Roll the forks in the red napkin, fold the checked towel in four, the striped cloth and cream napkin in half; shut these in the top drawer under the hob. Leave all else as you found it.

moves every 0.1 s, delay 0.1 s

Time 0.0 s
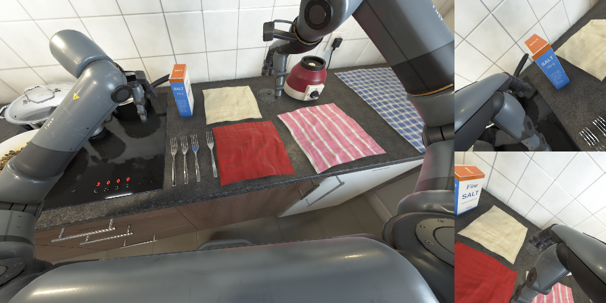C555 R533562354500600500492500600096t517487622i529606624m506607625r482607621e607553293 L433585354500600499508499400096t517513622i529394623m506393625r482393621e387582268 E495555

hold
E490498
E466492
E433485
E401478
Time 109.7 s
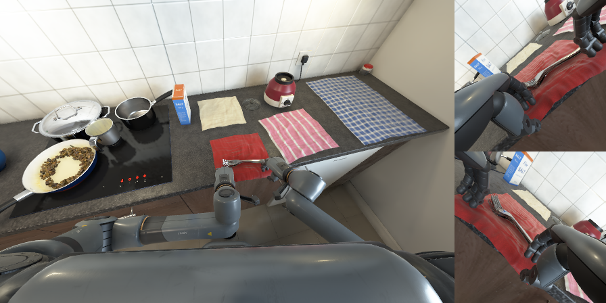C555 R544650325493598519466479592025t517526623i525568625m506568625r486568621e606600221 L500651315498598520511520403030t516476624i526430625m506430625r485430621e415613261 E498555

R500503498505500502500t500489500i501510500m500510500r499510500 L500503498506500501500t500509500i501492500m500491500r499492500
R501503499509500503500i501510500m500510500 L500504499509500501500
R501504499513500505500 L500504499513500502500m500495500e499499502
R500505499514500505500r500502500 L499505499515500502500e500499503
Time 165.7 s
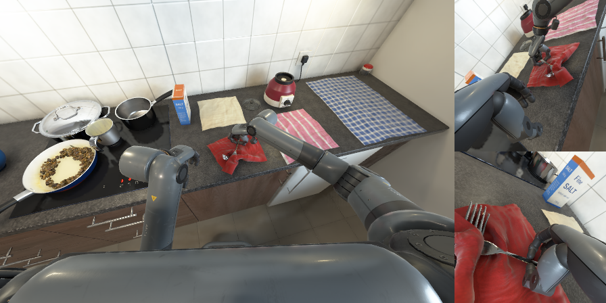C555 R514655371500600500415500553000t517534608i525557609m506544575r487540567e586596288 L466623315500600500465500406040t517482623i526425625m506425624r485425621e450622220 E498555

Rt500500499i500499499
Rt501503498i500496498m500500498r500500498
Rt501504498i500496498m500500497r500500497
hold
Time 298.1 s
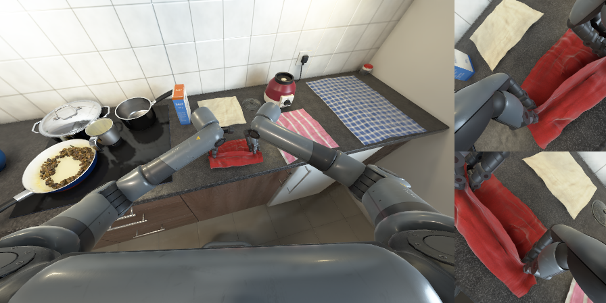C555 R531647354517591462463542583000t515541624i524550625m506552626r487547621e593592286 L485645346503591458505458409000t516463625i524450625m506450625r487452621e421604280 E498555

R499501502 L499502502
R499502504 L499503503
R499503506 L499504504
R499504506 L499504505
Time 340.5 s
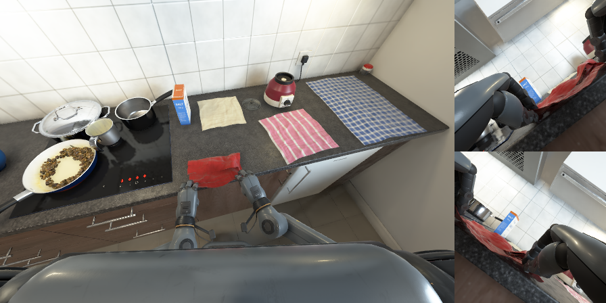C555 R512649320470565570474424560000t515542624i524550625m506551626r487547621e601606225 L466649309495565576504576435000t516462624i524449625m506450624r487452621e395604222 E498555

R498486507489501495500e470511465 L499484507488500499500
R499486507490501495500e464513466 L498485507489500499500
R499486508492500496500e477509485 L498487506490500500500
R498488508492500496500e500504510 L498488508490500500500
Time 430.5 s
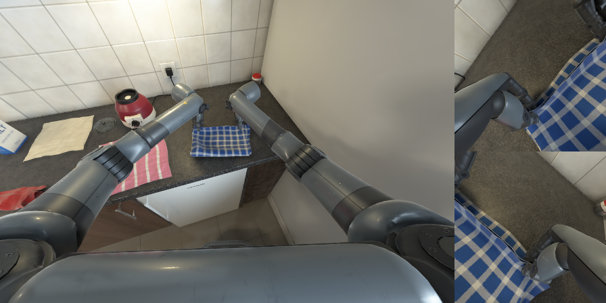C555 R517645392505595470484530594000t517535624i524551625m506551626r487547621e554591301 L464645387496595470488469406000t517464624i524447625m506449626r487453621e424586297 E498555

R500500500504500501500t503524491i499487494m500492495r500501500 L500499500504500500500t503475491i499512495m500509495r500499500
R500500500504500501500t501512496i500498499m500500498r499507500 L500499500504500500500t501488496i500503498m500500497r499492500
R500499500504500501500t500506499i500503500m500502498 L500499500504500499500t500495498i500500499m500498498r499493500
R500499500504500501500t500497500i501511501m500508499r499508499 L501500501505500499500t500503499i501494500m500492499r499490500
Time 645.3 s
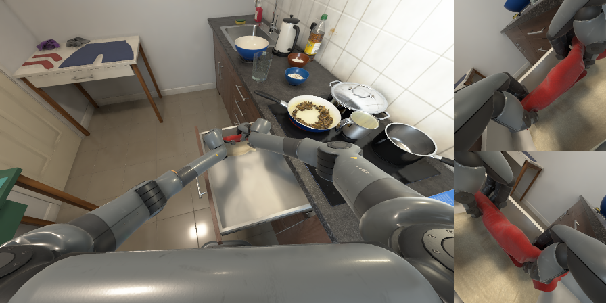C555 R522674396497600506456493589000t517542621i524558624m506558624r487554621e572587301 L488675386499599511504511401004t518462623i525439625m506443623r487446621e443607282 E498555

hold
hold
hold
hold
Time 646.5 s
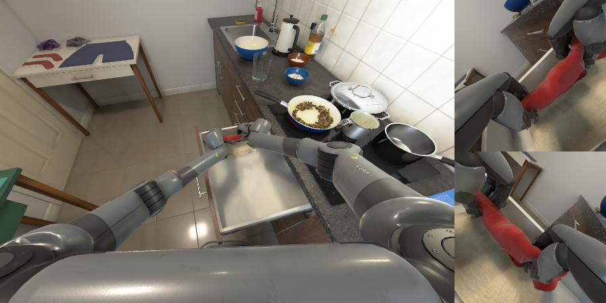C555 R522674396497600506456493589000t517542621i524558624m506558624r487554621e572587301 L488675386499599511504511401004t518462623i525439625m506443623r487446621e443607282 E498555

hold
hold
hold
hold
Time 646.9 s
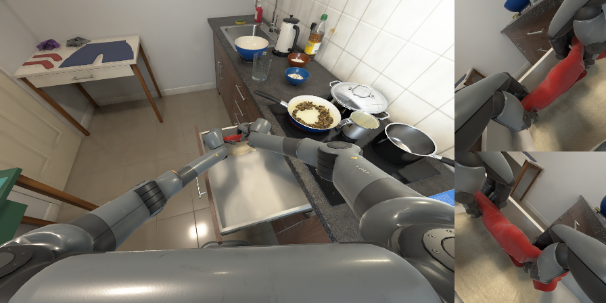C555 R522674396497600506456493589000t517542621i524558624m506558624r487554621e572587301 L488675386499599511504511401004t518462623i525439625m506443623r487446621e443607282 E498555

hold
hold
hold
hold
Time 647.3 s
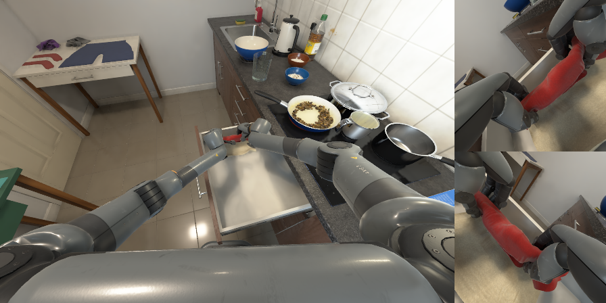C555 R522674396497600506456493589000t517542621i524558624m506558624r487554621e572587301 L488675386499599511504511401004t518462623i525439625m506443623r487446621e443607282 E498555

hold
hold
hold
hold
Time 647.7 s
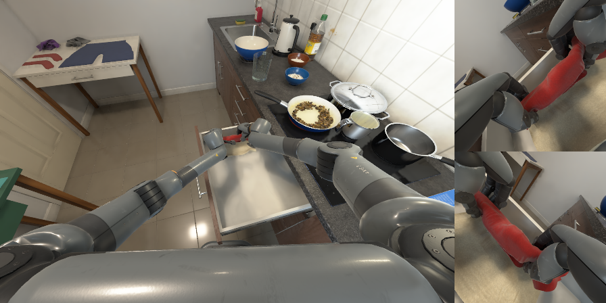C555 R522674396497600506456493589000t517542621i524558624m506558624r487554621e572587301 L488675386499599511504511401004t518462623i525439625m506443623r487446621e443607282 E498555

hold
hold
hold
hold
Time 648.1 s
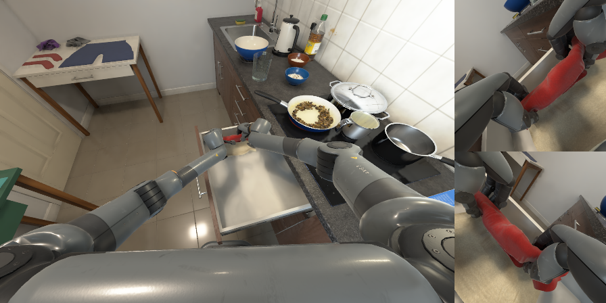C555 R522674396497600506456493589000t517542621i524558624m506558624r487554621e572587301 L488675386499599511504511401004t518462623i525439625m506443623r487446621e443607282 E498555

R500503499499500499500 L500503499499500500500
R500506499 L501506499498500500500
R500506499498500499500 L501507498497501500500
R501506497498500499500 L501506498
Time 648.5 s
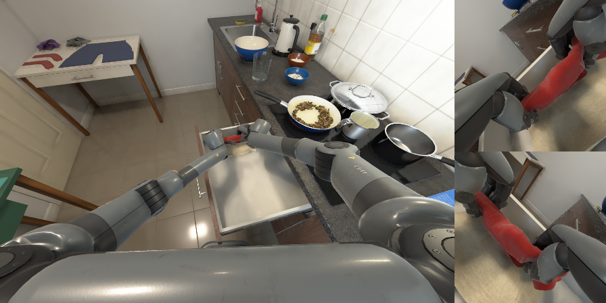C555 R523676396497600505456495589000t517542621i524558624m506558624r487554621e570587301 L488677386499600509504509400004t518462623i525439625m506443623r487446621e444607283 E498555

R500506497498500499500 L501505497498500499500
R500506496498500498500 L501505496497500500500
R500504496498500498500 L501505496497500500500
R501503496498500499500e500497502 L502504496
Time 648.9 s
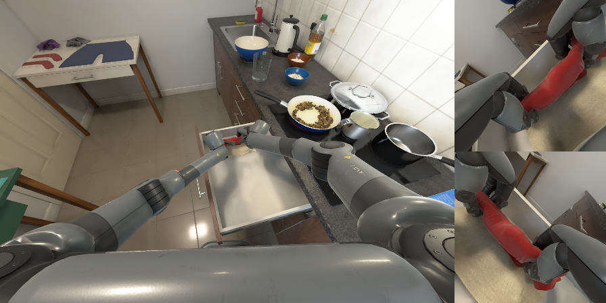C555 R523679394500600501455499589000t517542621i524558624m506558624r487554621e568587302 L488680384500600505504505400004t518462623i525439625m506443623r487446621e446606283 E498555

R501501497e501497503 L501502497
hold
hold
R500500500
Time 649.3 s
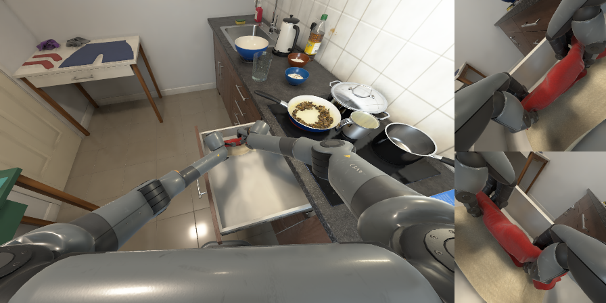C555 R523679393500600500455500590000t517542621i524558624m506558624r487554621e568586302 L488681383500600504504504400004t518462623i525439625m506443623r487446621e446606283 E498555

hold
hold
hold
hold
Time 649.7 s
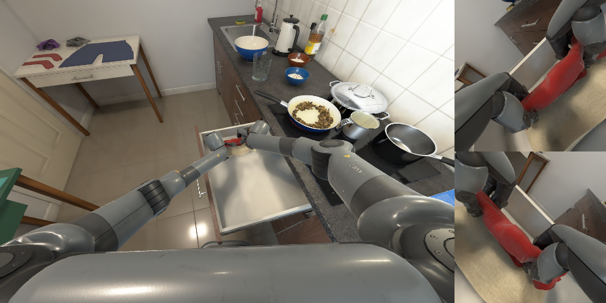C555 R523680393500600500455500589000t517543621i524558624m506558624r487554621e568586302 L488681383500600504504504400004t518462623i525439625m506443623r487446621e446606283 E498555

L500499499
L500498499
hold
hold
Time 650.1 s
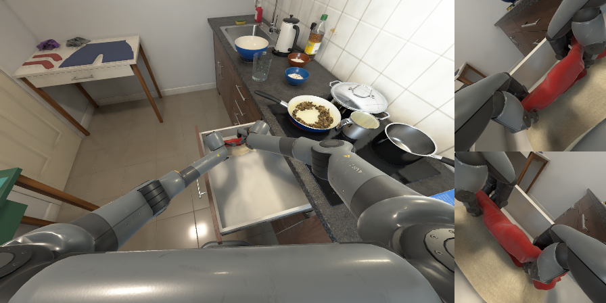C555 R523680393500600500455500589000t517543621i524558624m506558624r487554621e568586302 L488680383500600504504504400004t518462623i525439625m506443623r487446621e446607283 E498555

hold
hold
R500499499t501509497 L500500499499500500500
R501499498t501504499i500496499m500499499r500502500 L500499498498500500500t500492497i499508497m500500501r500498500
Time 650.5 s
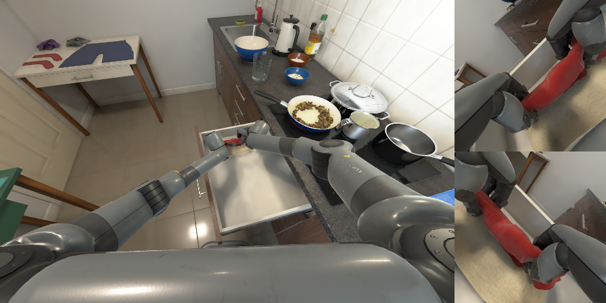C555 R523680393500600500455500589000t517543621i524558624m506558624r487554621e568586302 L488680383500600504504504400004t518462623i525439625m506443623r487446621e446607283 E498555

R502499498t500495501i500501500m500502500r499506500 L500498497t500501500i500503499m500497501r499494500
R502499498t500490502i500503501m500503501r499507500 L499498497499500500500t499506501i500500499m500496501r499493500
R501499497t500486502i501508501m500507501r499509500 L498499497498500500500t499511501i500495499m500493501r499492499
R501500497i500504501m500504501r500504500 Lt499506500i500498499m500498500r500496500
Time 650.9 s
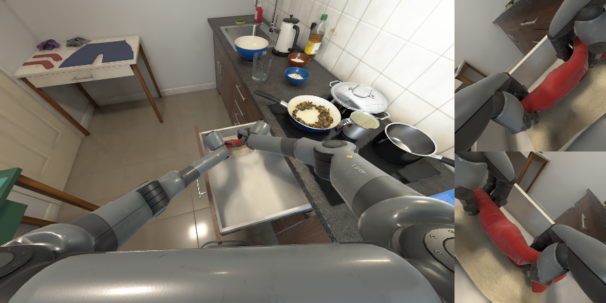C555 R524679392500600500455500589008t517536623i525560624m506561625r486560621e570586302 L488680382500600501505501400009t517465623i525439625m506440624r486440621e445607282 E498555

R501500498t500488500i501506500m500507500r499506500 L499499498499500500500t500509500i501493500m500494500r499493500
R502500498t500497500i500501500m500501500r500502500 L499500498t500503500i500498500m500498500r500497500
R502500498t500496500i500505500m500504500r500505500 L500500498t500505500i500495500m500494500r499494500
R501500498499500500500t500501500i500503500m500501500 L500500498t500501500i500498500m500497500r500497500
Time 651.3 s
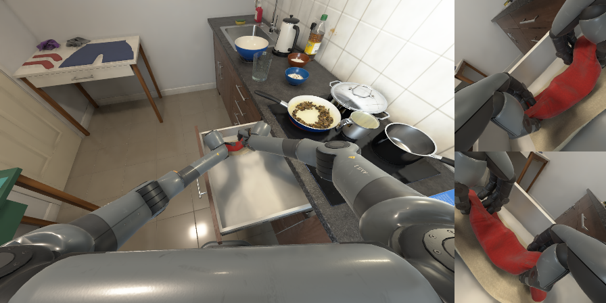C555 R525679391500600500455500590025t517525624i525566625m506567625r486566621e571587301 L488680381500600500505500400023t517474624i525434624m506434625r486434621e445607282 E498555

R500499498t500497500i500505500m500504500r500505500 L500500497t500504500i500495500m500495500r500495500
R501499498t500499500i500502500m500501500r500502500 L500500497499500500500t500502500i500498500m500498500r500498500
R501500497t500496500i500505500m500505500r500504500 L500499498t500504500i500496500m500495500r500496500
Rt500499500i500501500m500502500r500501500 L500499498t500502500i500498500m500498500r500498500
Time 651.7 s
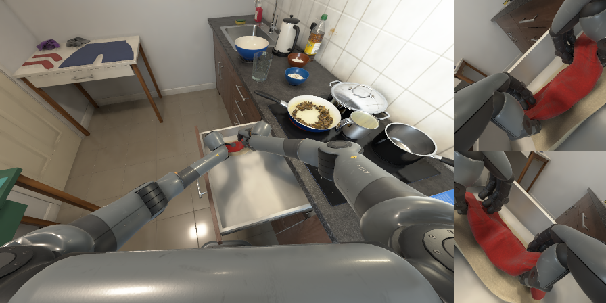C555 R525679390500600499455501589032t517523624i526571625m506571625r485571621e573586301 L488680380500600499504499400031t516477623i526429624m506429625r485429621e444607282 E498555

R501500498t500495500i500505500m500505499r500505500 L500500498t500505500i500495500m500495500r500495500
R501499498499500499500t500498500i500501500m500501500r500502500 L500500498t500502500i500498500m500498500r500498500
R501500498t500495500i500505500m500505500r500505500 L500500497t500505500i500496500m500495500r500495500
R501500498t500498500i500502500m500501500r500501500 L500500497499501500500t500502500i500498500m500498500r500498500
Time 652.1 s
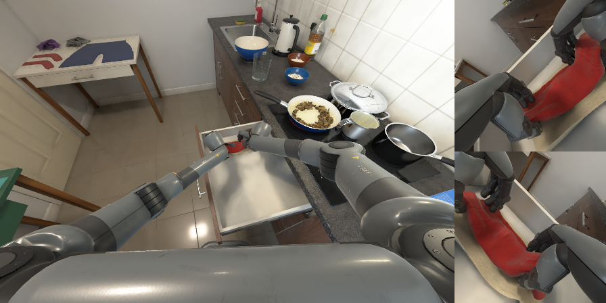C555 R525679390501600498455502589038t517519624i526574625m506574625r485574621e573586301 L488680379500600499505499400038t516481623i526426624m506425625r485425621e444608281 E498555

R501500497t500495500i501505500m500505500r500505500 L500500498t500505500i500495500m500495500r500495500
R501499498t500498500i500501500m500501500r500501500 L500499498t500502500i500498500m500498500r500498500
R501499498t500494500i501505500m500506500r499506500 Lt501506500i500495500m500495500r500495500
R501499498499500500500t500498500i500501500m500502500r500502500 L500499498t501502500i500498500m500499500r500498500
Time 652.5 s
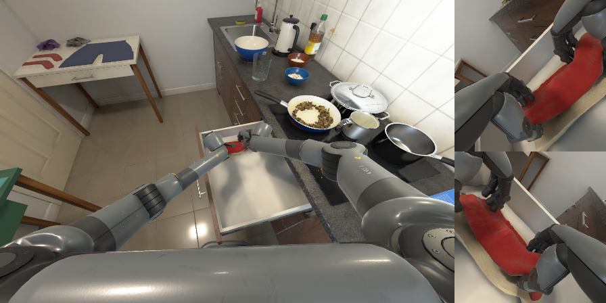C555 R526679389501600498455502589046t517516624i526578625m506578625r485578621e574586301 L488680378500600498504498400047t516485623i526422624m506421625r485421621e443608280 E498555

R501499498t500494500i501506500m500506500r499506500 L500499498499500500500t500506500i501495500m500495500r500495500
R501499499t500498500i500502500m500501500r500501500 L500500498t500502500i500498500m500498500r500498500
R502500498t500494500i501506500m500506500r499506500 L500499498t500506500i501494500m500494500r500495500
Rt500498500i500502500m500502500r500502500 L500499497t500502500i500498500m500498500r500498500
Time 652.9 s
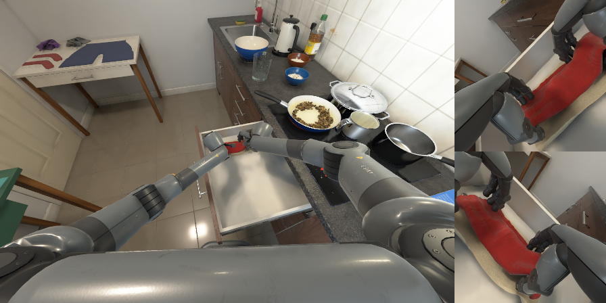C555 R526679388501600497455503589055t517511624i527582625m506583625r484583621e575586300 L488680377500600497504497400055t517489624i527417625m506417625r484417621e443609280 E498555

R501499498499500499500t500494500i501506500m500506500r499506500 L500499497t500506500i501495500m500495500r499494500
R500499498 L500500498499500500500t500504500
L500500499
Lr500499500
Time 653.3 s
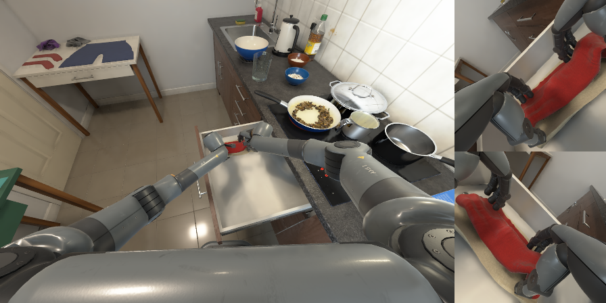C555 R527679387502600497455504589067t517505624i527588625m506588625r484588621e576585300 L488679376500600496504496400066t517495624i527412625m506412625r484411621e442609280 E498555

Lm500499500
hold
R500499499t500498500i500502500m500502500r500502500 Lt500502500i500497500m500498500r500498500
R500496500 L500496501m500498500
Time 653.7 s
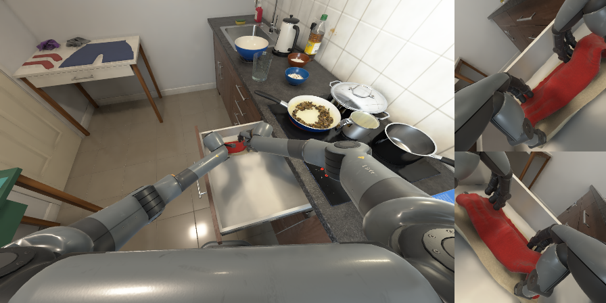C555 R527679387502600497455504589068t517505624i527589625m506589625r484589621e576585300 L488679376500600496504496400067t517495624i527412625m506411625r484411621e442609280 E498555

R500492502t500497500i500503500m500503500r500503500 L499492502t500502500m500498500r500498500
R500488502t500497500m500503500r500503500 L499488502t500503500i500498500m500497500r500497500e492497503
R500487501t500497500i500503500m500503500r500503500 L499487501i500498500e489496504
R499484501t500497500m500503500r500503500 L500484500t500503500i500497500m500497500r500497500e491497503
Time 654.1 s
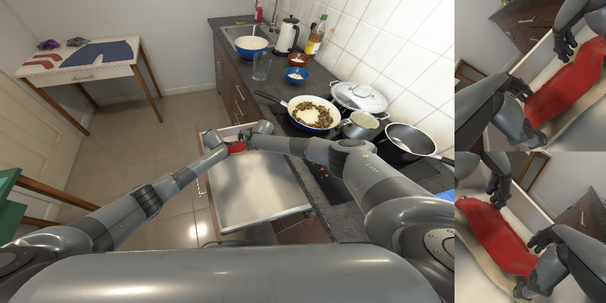C555 R527675388502600497455504589075t516501624i528592625m506592625r483593621e578584301 L488675377500600496504496400073t517498624i528408625m506408625r483408621e440608280 E498555

R499481500t500497500i500503500m500503500r500503500 L500481500
R500478499 L501478499t500503500i500497500m500497500r500497500
R501476499t501497500i500503500m500503500r500503500 L500476499
R501473499 L500473498t500503500i500497500m500497500r500497500
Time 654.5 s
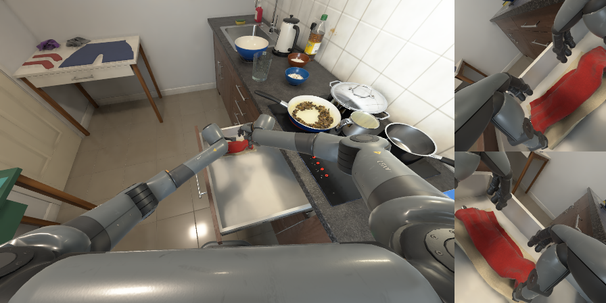C555 R526666388502600497455504589081t516498624i528595625m506596625r483596621e582580301 L488667377500600496504496400080t516502624i528405625m506405625r483405621e437608281 E498555

R501473498e513483501 L501473498
R500482499e508488501 L500483499
Re502496501 L500494500
hold
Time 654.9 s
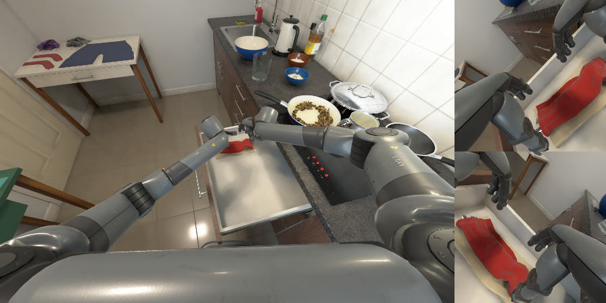C555 R527657387502600497455504589085t517496624i528597625m506597625r483598621e587574301 L488658376500600496504496400085t516504624i528403625m506403625r483402621e435607281 E498555

hold
hold
hold
R502479489501504500500 L500479489501500500500
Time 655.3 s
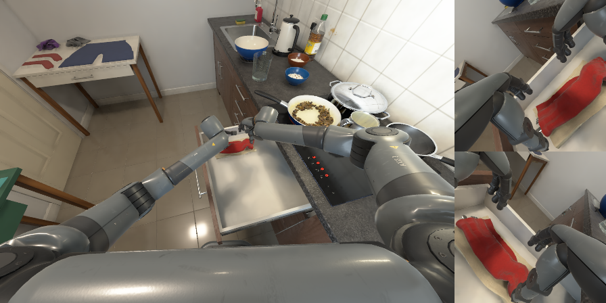C555 R527657387502600496455504589085t517496624i528597625m506597625r483598621e587574301 L488658376500600496504496400085t516504624i528403625m506403625r483402621e435607281 E498555

R503459479501507501500 L499459478
R504452475501508501500 L498454474501500500500e484502491
R504456474501508500500 L496458477501500500500e486500494
R503465477501509500500 L490465482
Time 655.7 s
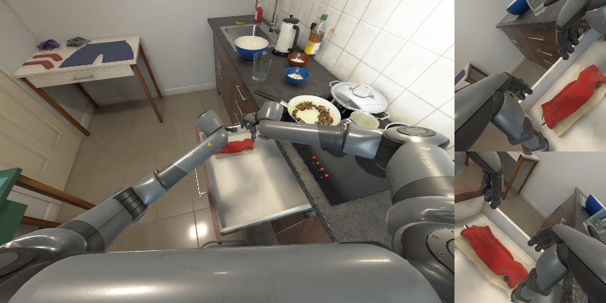C555 R528639378501600499466501594085t517496624i528597625m506597625r483598621e599567296 L487640368500600499504499400085t516504624i528403625m506403625r483402621e428609278 E498555

R501474479500510500500 L485471485500500500500
R499477479500510500500 L480474486
R498477478500510500500e509491494 L477475486
R499478477500510500500e508490495 L474476486500500501500
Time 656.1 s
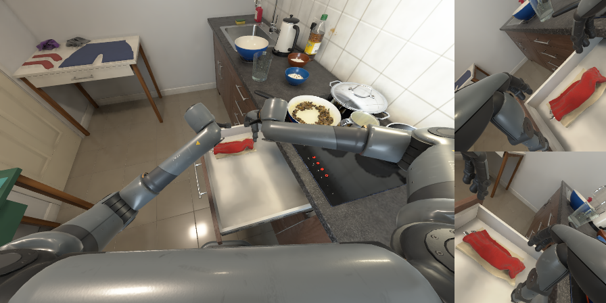C555 R528630369500600499478501598085t517496624i528597625m506597625r483598621e604564292 L480629361501600499504499400085t516504624i528403625m506403625r483402621e424609274 E498555

R499480478500510500500e507492495 L472479487
R499482479500510500500e505494496 L470482489501501500500
R499485481500509500500 L471486491
R498491488500506500500 L481492494
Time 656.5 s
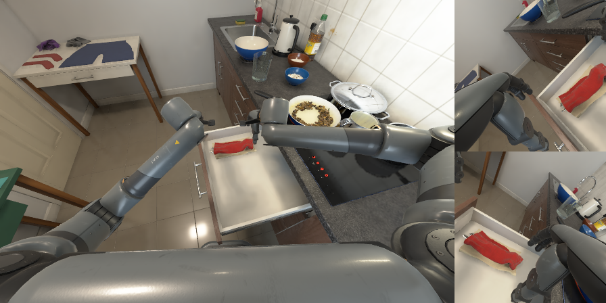C555 R528621360500600500494500600085t517496624i528597625m506597625r483598621e607561290 L468621356500600500503500400085t516504624i528403625m506403625r483402621e415609270 E498555

R499497496
hold
hold
R501500500
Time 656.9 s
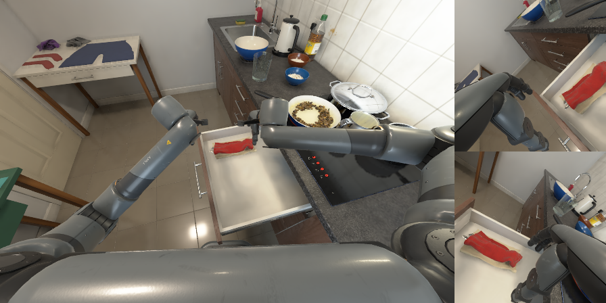C555 R527620358500600500497500600085t517496624i528597625m506597625r483598621e608561289 L465619355500600500503500400085t516504624i528403625m506403625r483402621e413608267 E498555

R499499499
L499499499 B496500499
B489500499
B481500500
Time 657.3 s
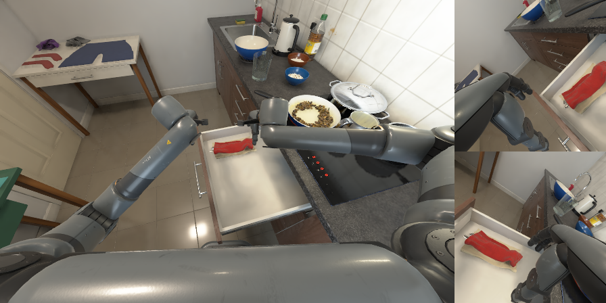C555 R527620357500600500497500600085t517496624i528597625m506597625r483598621e608560289 L465619355500600500503500400085t516504624i528403625m506403625r483402621e413608267 E498555

B474500500
B467500500
B460500500
B454500501
